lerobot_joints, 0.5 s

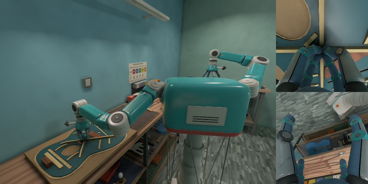R joints 104 64 -63 110 -61 103 164, 371 -198 345, 0 0 -100, 0 100 0, 126, tips 0 -73 123, 72 0 123, 0 72 123, -72 0 123. L joints -61 33 72 95 -110 99 2, -136 697 62, 0 1 -100, 43 90 1, 6, tips 0 10 123, 9 0 123, 0 -9 123, -9 0 123. Torso joints 467. Base. Camera -768 257 556, 95 14 -28, 14 -99 -2
{"right_j1.pos": 103.6, "right_j2.pos": 63.8, "right_j3.pos": -63.4, "right_j4.pos": 110.0, "right_j5.pos": -61.5, "right_j6.pos": 103.0, "right_j7.pos": 164.0, "right_grip.pos": 100, "right_thumb_x.pos": 0.0, "right_thumb_y.pos": -72.6, "right_thumb_z.pos": 123.2, "right_index_x.pos": 72.4, "right_index_y.pos": 0.0, "right_index_z.pos": 123.3, "right_middle_x.pos": 0.0, "right_middle_y.pos": 72.4, "right_middle_z.pos": 123.3, "right_ring_x.pos": -72.4, "right_ring_y.pos": 0.0, "right_ring_z.pos": 123.3, "left_j1.pos": -60.6, "left_j2.pos": 33.2, "left_j3.pos": 71.8, "left_j4.pos": 95.4, "left_j5.pos": -110.4, "left_j6.pos": 98.8, "left_j7.pos": 2.2, "left_grip.pos": 4, "left_thumb_x.pos": 0.0, "left_thumb_y.pos": 9.8, "left_thumb_z.pos": 123.1, "left_index_x.pos": 9.4, "left_index_y.pos": 0.0, "left_index_z.pos": 122.7, "left_middle_x.pos": 0.0, "left_middle_y.pos": -9.3, "left_middle_z.pos": 122.6, "left_ring_x.pos": -9.2, "left_ring_y.pos": 0.0, "left_ring_z.pos": 122.5, "t1.pos": 467.3, "forward.pos": 0.0, "left.pos": 0.0, "turn_left.pos": 0.0}

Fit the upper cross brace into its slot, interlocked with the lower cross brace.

{"right_j1.pos": 103.6, "right_j2.pos": 63.9, "right_j3.pos": -63.4, "right_j4.pos": 110.0, "right_j5.pos": -61.4, "right_j6.pos": 103.1, "right_j7.pos": 163.9, "right_grip.pos": 100, "right_thumb_x.pos": 0.0, "right_thumb_y.pos": -72.5, "right_thumb_z.pos": 123.2, "right_index_x.pos": 72.3, "right_index_y.pos": 0.0, "right_index_z.pos": 123.3, "right_middle_x.pos": 0.0, "right_middle_y.pos": 72.3, "right_middle_z.pos": 123.3, "right_ring_x.pos": -72.3, "right_ring_y.pos": 0.0, "right_ring_z.pos": 123.3, "left_j1.pos": -61.6, "left_j2.pos": 33.4, "left_j3.pos": 72.6, "left_j4.pos": 96.2, "left_j5.pos": -109.2, "left_j6.pos": 99.7, "left_j7.pos": 2.8, "left_grip.pos": 13, "left_thumb_x.pos": 0.0, "left_thumb_y.pos": 16.3, "left_thumb_z.pos": 123.1, "left_index_x.pos": 18.0, "left_index_y.pos": 0.0, "left_index_z.pos": 124.0, "left_middle_x.pos": 0.0, "left_middle_y.pos": -18.4, "left_middle_z.pos": 123.9, "left_ring_x.pos": -19.5, "left_ring_y.pos": 0.0, "left_ring_z.pos": 123.9, "t1.pos": 467.0, "forward.pos": 0.2, "left.pos": 0.0, "turn_left.pos": 0.0}
